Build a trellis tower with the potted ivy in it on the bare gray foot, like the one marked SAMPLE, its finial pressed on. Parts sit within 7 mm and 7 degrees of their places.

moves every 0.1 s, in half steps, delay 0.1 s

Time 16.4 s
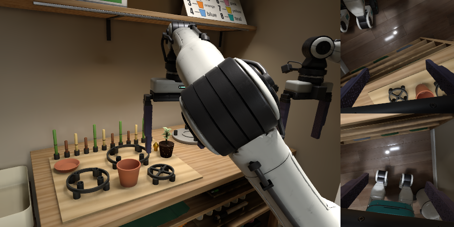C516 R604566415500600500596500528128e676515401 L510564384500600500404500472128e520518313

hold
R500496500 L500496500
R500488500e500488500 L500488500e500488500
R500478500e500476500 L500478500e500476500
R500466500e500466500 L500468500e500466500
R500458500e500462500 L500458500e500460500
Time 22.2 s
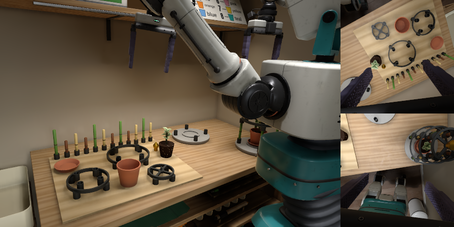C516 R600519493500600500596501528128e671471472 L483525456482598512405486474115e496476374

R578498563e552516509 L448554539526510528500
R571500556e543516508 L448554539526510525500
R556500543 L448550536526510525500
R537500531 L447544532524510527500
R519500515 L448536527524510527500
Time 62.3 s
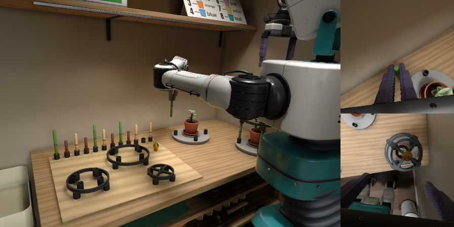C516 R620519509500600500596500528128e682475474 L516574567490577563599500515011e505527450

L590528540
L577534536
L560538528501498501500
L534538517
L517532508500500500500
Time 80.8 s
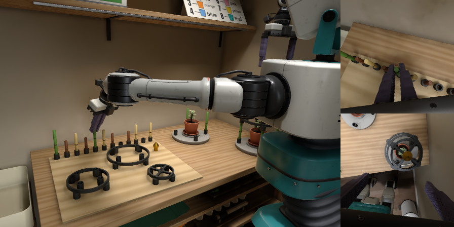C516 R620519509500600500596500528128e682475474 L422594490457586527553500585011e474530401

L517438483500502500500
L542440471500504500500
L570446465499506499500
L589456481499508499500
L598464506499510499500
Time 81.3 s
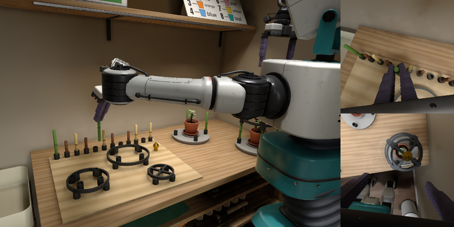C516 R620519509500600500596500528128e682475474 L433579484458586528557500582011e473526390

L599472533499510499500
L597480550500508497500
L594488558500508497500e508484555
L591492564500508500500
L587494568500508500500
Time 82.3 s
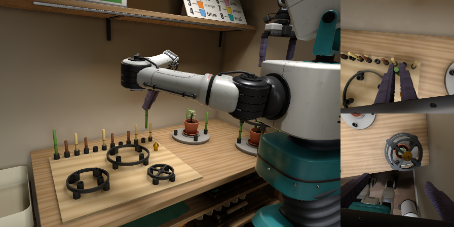C516 R620519509500600500596500528128e682475474 L482574515463587533567501574011e483522425

L577516576503504500500
L574520576
L574522576
L574524573500502500500
L567526563
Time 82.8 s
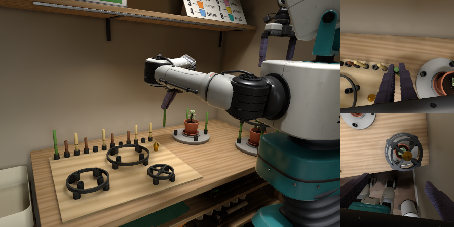C516 R620519509500600500596500528128e682475474 L503579536464587534569500572011e500523446

L554528550
L537524536
L524520524503502500500
L514512511
hold
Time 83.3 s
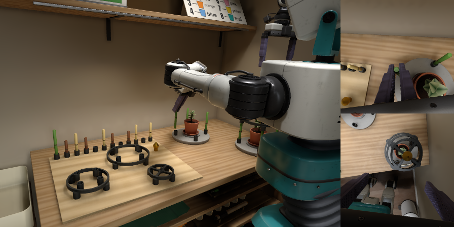C516 R620519509500600500596500528128e682475474 L515585547464587535570500572011e511526454

hold
hold
L499504499
L499512499499500501500
L500518500
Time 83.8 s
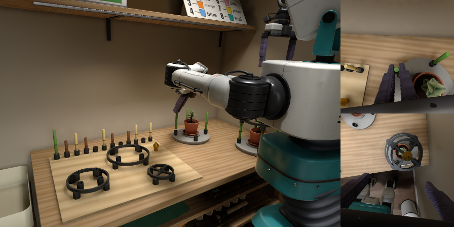C516 R620519509500600500596500528128e682475474 L515586547464587535570500571011e511527454

L500522500
L500524500
L500526500
L499524499
L500520500
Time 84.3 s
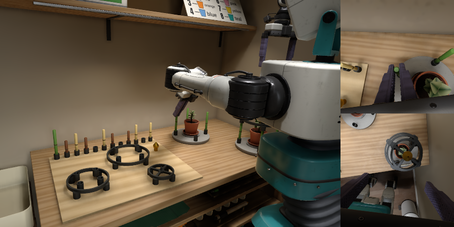C516 R620519509500600500596500528128e682475474 L515592547464587535570500571011e511530454

L500510500
hold
L500500500
hold
L499500499500500500515
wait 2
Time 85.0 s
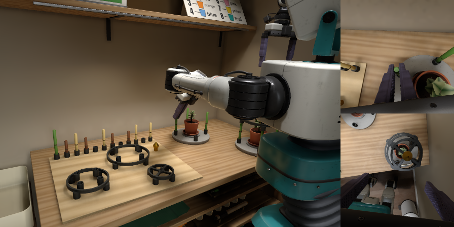C516 R620519509500600500596500528128e682475474 L515594547464587535570500571011e511531454

hold
hold
hold
L501500501
hold
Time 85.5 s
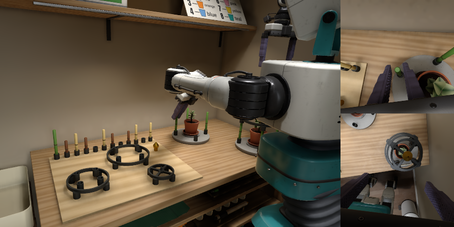C516 R620519509500600500596500528128e682475474 L515594547464587535570500571026e511531454

hold
hold
L500484500
L500464500
L500440500
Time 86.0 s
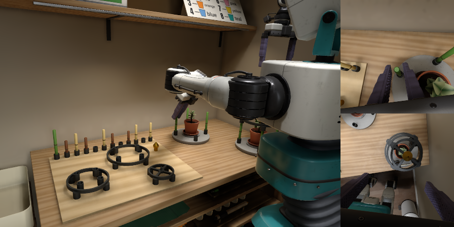C516 R620519509500600500596500528128e682475474 L515592547464587535570500571026e511529454

L497426494500498500504
L477416480501494501500
L452418464501492501500
L430432451501490501500
L417450444501488501500
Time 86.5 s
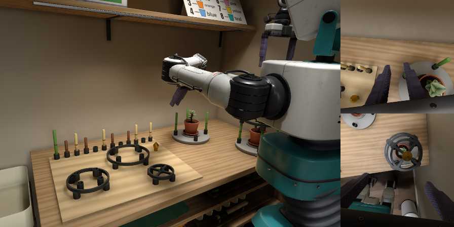C516 R620519509500600500596500528128e682475474 L508571541462586534567500574030e503519448

L412468439501488501500
L410482437500488503500
L406494436501486504500e448492441
L406500436501484504500e453498440
L406506436501486501500e454508435
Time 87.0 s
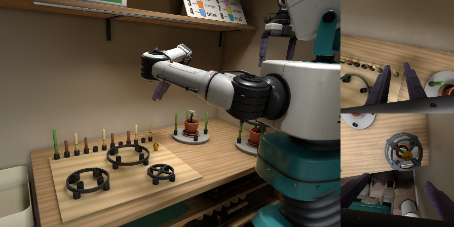C516 R620519509500600500596500528128e682475474 L481565523455584531556500583030e488518431

L406514436500486503500e460514438
L406518436501484504500e465514441
L407520437501484504500e471510444
L407522440501484504500
L407522440501484504500
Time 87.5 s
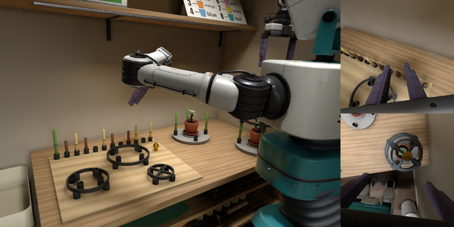C516 R620519509500600500596500528128e682475474 L457569507449582526545500589030e478521414

L406524439501484504500
L406524439501484504500
L409528439501484504500
L407526440501484504500
L407526440501486504500
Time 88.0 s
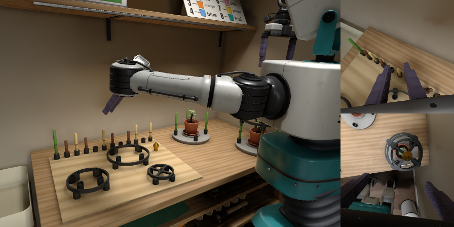C516 R620519509500600500596500528128e682475474 L432576490443580519531500595030e475526401

L406526442501486504500
L406526442501486504500
L407524443500488506500
L413524446499490504500e501502490
L422522454500490503500
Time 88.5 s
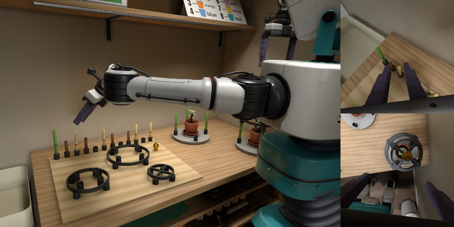C516 R620519509500600500596500528128e682475474 L406584474438578512519500598030e474528395

L440518467503492503500
L460518478501496501500
L479510490
hold
hold
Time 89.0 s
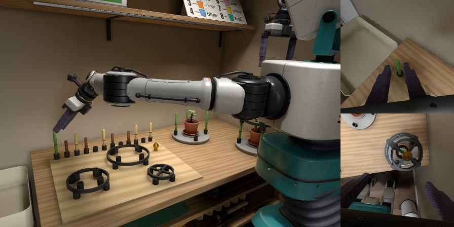C516 R620519509500600500596500528128e682475474 L394588467437577510515500599030e474529396

hold
L492508500
L482520502
L476530504
L475532506
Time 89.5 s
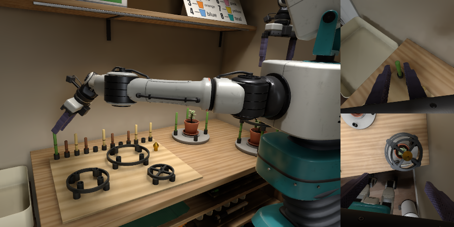C516 R620519509500600500596500528128e682475474 L392591468437577509514500599030e474530399

L476528504
L483522503
L490510502
hold
hold
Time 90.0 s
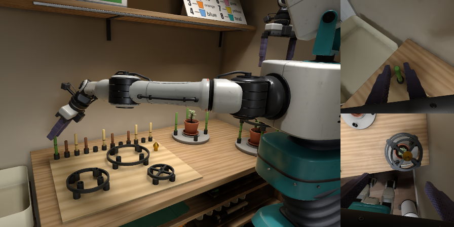C516 R620519509500600500596500528128e682475474 L387596468437577509514500599030e475533403

L500500500499498501470
L500500500
L500500500500500500500
hold
hold
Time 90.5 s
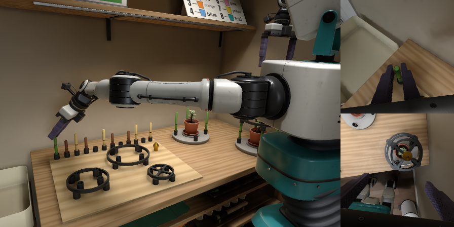C516 R620519509500600500596500528128e682475474 L387596468436577509514500599011e475533403

hold
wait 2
L500484500
L501466499
L508448494
L520436486
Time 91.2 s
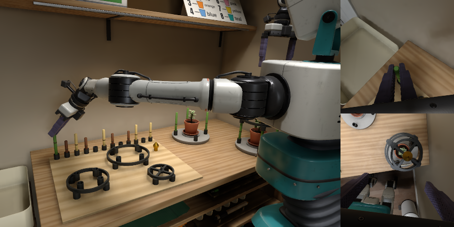C516 R620519509500600500596500528128e682475474 L387591468436576509514500599011e474530401

L548436474
L575444467
L593456479500502500500
L602468496
L605480513
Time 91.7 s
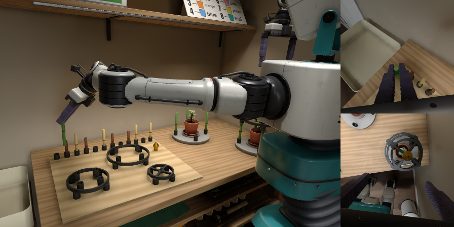C516 R620519509500600500596500528128e682475474 L405576463436576510515500599011e473528384

L605488527499502499500
L605494538e502490521
L604500546500504497500
L602502550
L601506554499504499500
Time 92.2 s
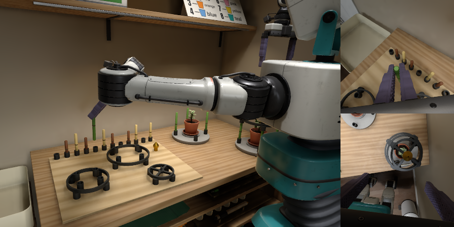C516 R620519509500600500596500528128e682475474 L433573472436576512518500598011e473526390

L598510557499506499500
L595510557499506499500
L595510557499508499500e513492569
L594510558500508500500e518490571
L593510560501508499500e523490573
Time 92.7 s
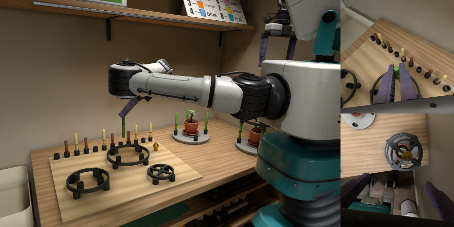C516 R620519509500600500596500528128e682475474 L462576489437576515524500597011e476524409

L595512560501510499500
L595512560500510500500
L594514558500510500500
L594512558501512499500
L595512557501514499500
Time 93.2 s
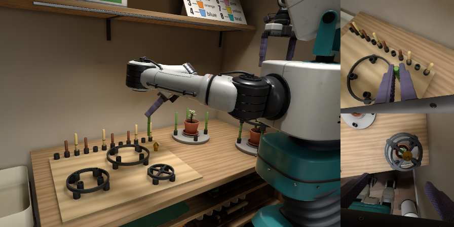C516 R620519509500600500596500528128e682475474 L488579505439576521533500594011e486524430

L595512557500514500500
L597510556500512500500
L598510554500514500500e560498562
L598510551501514499500
L600510550501514499500
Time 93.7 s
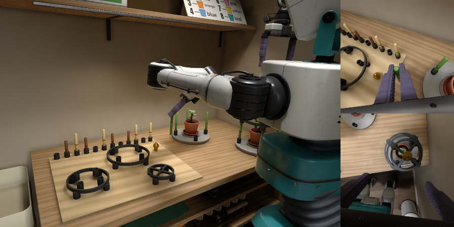C516 R620519509500600500596500528128e682475474 L512582519442576527543501590011e502525447

L598510546500514500500
L591508539500512500500
L577508530501510499500
L558508521
L540506514501504499500
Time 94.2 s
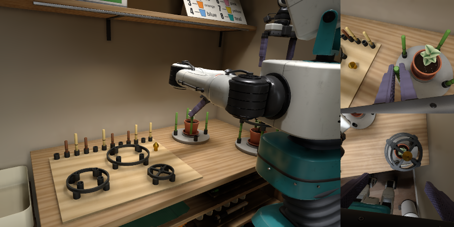C516 R620519509500600500596500528128e682475474 L536584529445577533552500585011e518527458

L520504505
L504502501500502500500
L500500500
hold
L500500500
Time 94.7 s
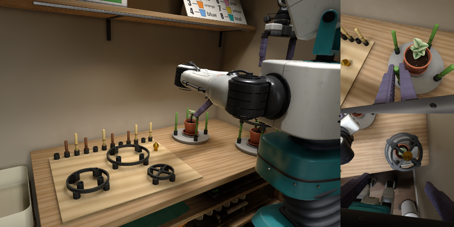C516 R620519509500600500596500528128e682475474 L540585530446577534553500585011e520528458

L500504500
L500510500501500501500
L501516499
L501520499
L499524499
L499526499
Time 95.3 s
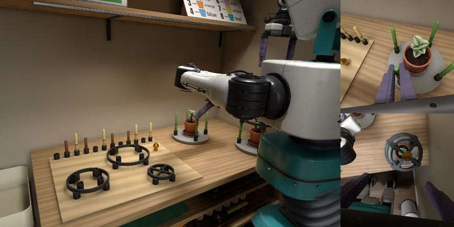C516 R620519509500600500596500528128e682475474 L540589530445576535553500585011e520530458

L500524500
L500520500
L500512500
hold
hold
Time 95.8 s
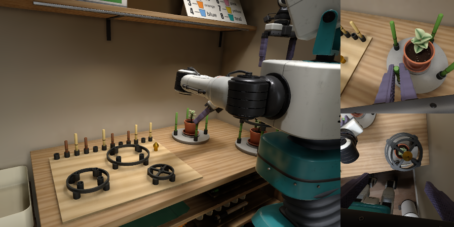C516 R620519509500600500596500528128e682475474 L540594530445576535553500585011e520532458

L500500500500500500515
hold
hold
hold
hold
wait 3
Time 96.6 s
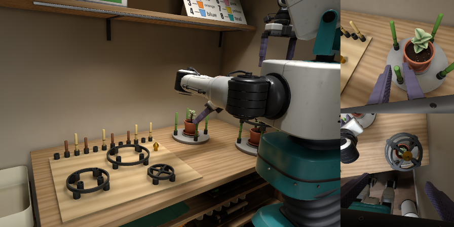C516 R620519509500600500596500528128e682475474 L540594530445576535553500585026e520532458

L500484500
L500466500
L501444499500498500500
L497426494499496499500
L480420475499492499500e479450487
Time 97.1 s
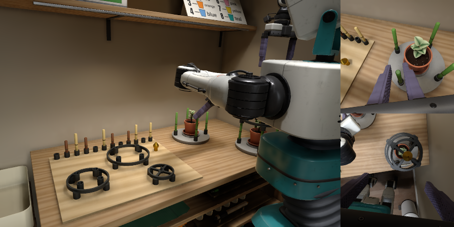C516 R620519509500600500596500528128e682475474 L540582530445577534552500585026e520527458

L458424454499486499500e464434476
L439446437499482499500e450426462
L428470424497480497500e440430450
L424496417497478494500e441442445
L424514415497474494500e441468445
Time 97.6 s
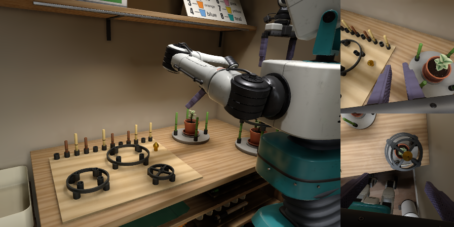C516 R620519509500600500596500528128e682475474 L524570512443578525538499592026e506509447

L426526416496472496500e446486450
L428536416496472496500e449494450
L431544419497472494500e450504448
L433548420497470494500
L434550421497468494500
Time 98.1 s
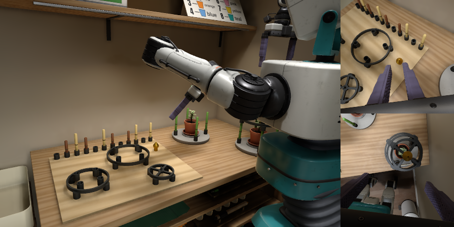C516 R620519509500600500596500528128e682475474 L505580490443581508513499599026e491509433

L436554423499468493500
L437556424499468493500
L437556424500470494500
L438556426500472494500
L440556427500472494500
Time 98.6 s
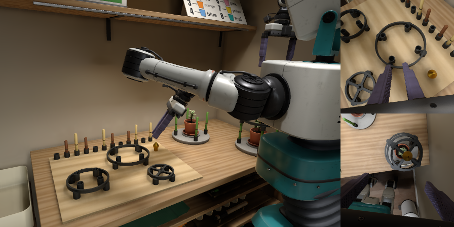C516 R620519509500600500596500528128e682475474 L487595469448585492484500599026e479518416

L444554434500474497500
L450550443500478497500
L460542458500484497500
L473530473501490499500
L486516489
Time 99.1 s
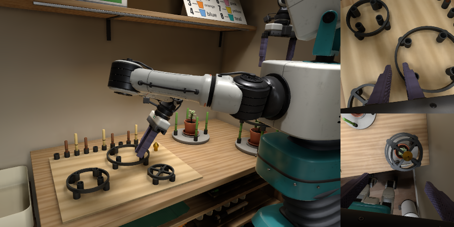C516 R620519509500600500596500528128e682475474 L475608455453587483467500594026e475524403

hold
L500500500
hold
L500500500
L494510500
L489522497
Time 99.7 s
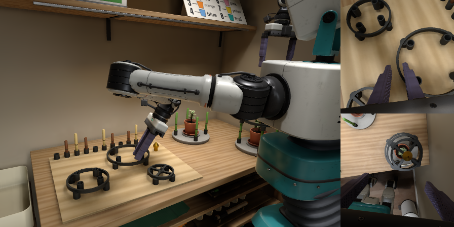C516 R620519509500600500596500528128e682475474 L474610455453586483466500594026e475525403

L482532493
L479536493
L482532493
L487524496
L494514497
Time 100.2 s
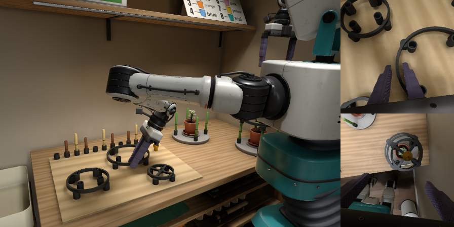C516 R620519509500600500596500528128e682475474 L470618453453586483466500594026e474528402

hold
hold
L500500500500500500474
hold
hold
hold
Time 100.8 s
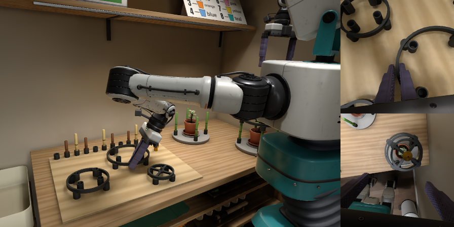C516 R620519509500600500596500528128e682475474 L469618453453586483466500594007e474528402

hold
hold
L500484500
L500466500
L504446501500502500500
L511428506500506500500e500476489
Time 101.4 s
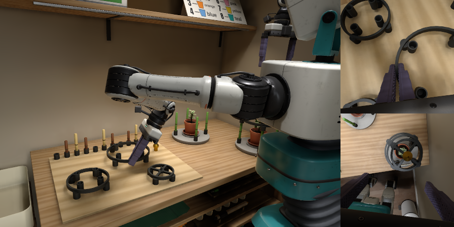C516 R620519509500600500596500528128e682475474 L470609453453587484468500595007e474526399

L521416521500508500500e501472501
L533414538500510500500e507466524
L543422553499512501500e512466545
L550430566499514501500e518468559
L553442574500516500500e525470569
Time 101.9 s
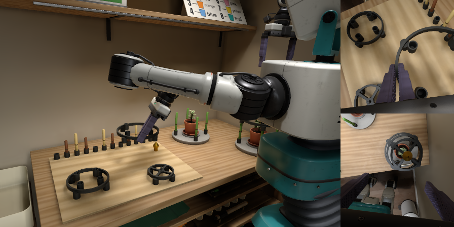C516 R620519509500600500596500528128e682475474 L479590464451587488477500597007e477518407

L556450580500520500500e530470572
L557458584500522500500e535472570
L557464587503524500500
L558470590503526500500
L559474591503530500500
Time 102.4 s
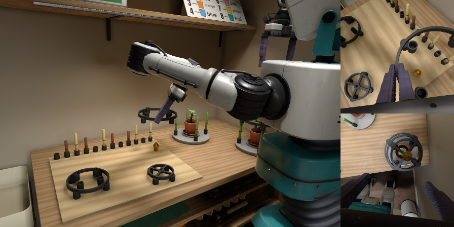C516 R620519509500600500596500528128e682475474 L495579488450587499498501600007e487511427

L559480591503532500500
L559482591503532500500
L560486593500534500500
L560490596500536500500
L560498596503536500500
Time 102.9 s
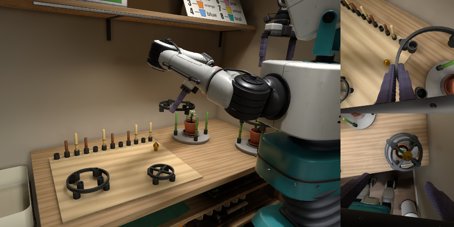C516 R620519509500600500596500528128e682475474 L511574513452587513529502596007e501510443

L558504593504534499500e551502542
L550512580503528500500
L540522565503524500500
L524528541503518500500
L510528521503510500500
